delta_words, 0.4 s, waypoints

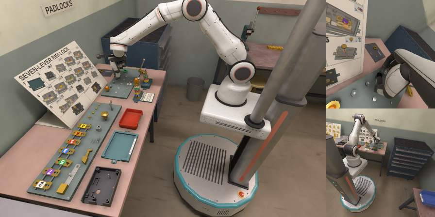R -290 591 1007, 0 100 0, -39 0 92, 7, tips 25 45 155, 26 82 158, 9 64 89, -15 61 79, -31 60 72. Base. Camera 1443, 2 65 76, 100 -3 0

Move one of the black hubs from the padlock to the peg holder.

R down 11 away 1 close 7t500504499i501495497m500500500r500500500l501500500
